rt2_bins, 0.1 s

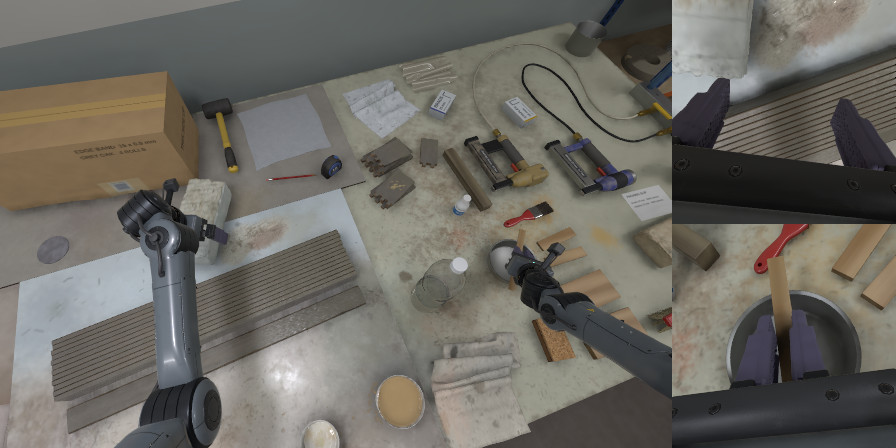R 558 -527 69, 69 -30 -66, -39 -92 0, 17. L 548 326 207, 19 -13 -97, -8 -99 12, 94. Base. Head 0 64. Camera 222 0 950, 44 0 -90, 0 -100 0

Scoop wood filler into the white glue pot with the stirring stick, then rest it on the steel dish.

0 128 128 126 128 128 128 255 128 128 128 128 128 128 0 128 128 128 128 128
